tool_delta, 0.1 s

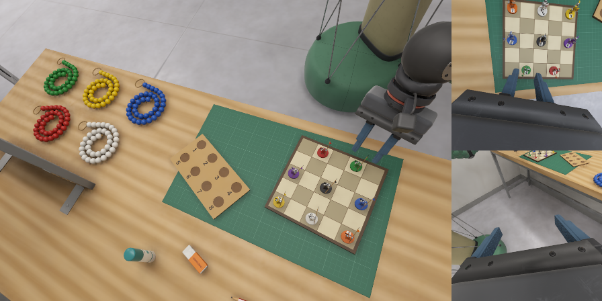R -127 463 909, 41 52 -75, -85 -9 -52, 110. L 192 540 225, -28 90 -33, -75 0 66, 33. Camera 607, -17 89 42, 98 19 0

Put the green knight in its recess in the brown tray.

R500500500500500500500 L501500511
